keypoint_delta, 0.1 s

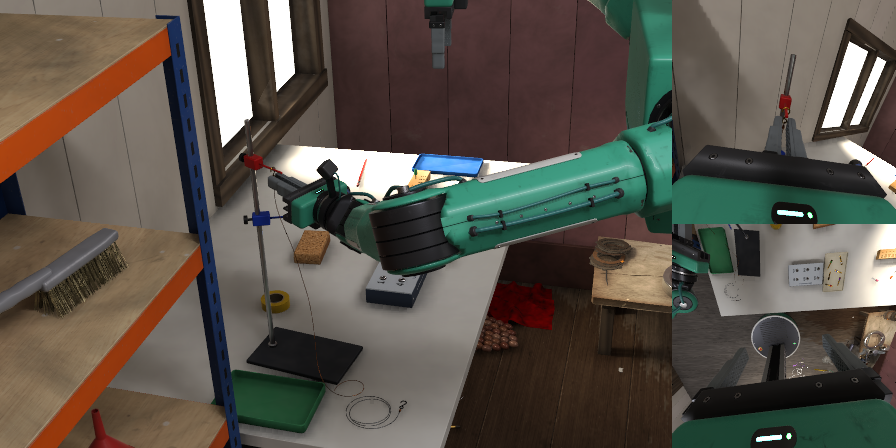R 152 573 1654, 0 100 0, 20 0 98, 110. L -151 761 1546, -70 -9 71, 71 0 70, 7. Camera 1890, -3 48 88, 100 6 0

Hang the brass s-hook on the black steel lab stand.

R500500500500500500500500500 L496499503503500504497500497
